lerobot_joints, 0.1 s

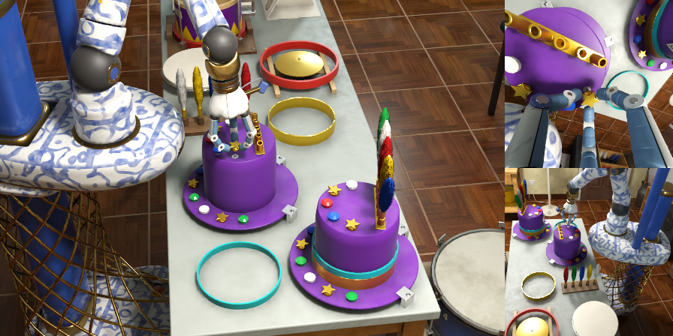R joints -72 30 -83 139 47 41 33, 370 -10 220, 9 -3 -100, 19 -98 5, 26, tips 0 -21 146, 19 11 146, -18 10 146. Torso joints 587. Base. Camera 685 -1323 1260, -16 75 -64, 98 19 -2
{"j1.pos": -71.6, "j2.pos": 30.1, "j3.pos": -82.8, "j4.pos": 138.9, "j5.pos": 47.2, "j6.pos": 41.3, "j7.pos": 32.6, "grip.pos": 18, "thumb_x.pos": 0.0, "thumb_y.pos": -20.6, "thumb_z.pos": 145.9, "index_x.pos": 18.5, "index_y.pos": 11.1, "index_z.pos": 146.5, "middle_x.pos": -17.7, "middle_y.pos": 10.2, "middle_z.pos": 146.2, "t1.pos": 586.5, "forward.pos": 0.0, "left.pos": 0.0, "turn_left.pos": 0.0}

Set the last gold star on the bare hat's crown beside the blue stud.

{"j1.pos": -68.7, "j2.pos": 30.2, "j3.pos": -78.9, "j4.pos": 139.9, "j5.pos": 49.6, "j6.pos": 38.9, "j7.pos": 30.8, "grip.pos": 8, "thumb_x.pos": 0.0, "thumb_y.pos": -18.7, "thumb_z.pos": 145.3, "index_x.pos": 12.9, "index_y.pos": 8.5, "index_z.pos": 144.5, "middle_x.pos": -14.2, "middle_y.pos": 8.0, "middle_z.pos": 144.4, "t1.pos": 586.5, "forward.pos": 0.0, "left.pos": 0.2, "turn_left.pos": 0.0}
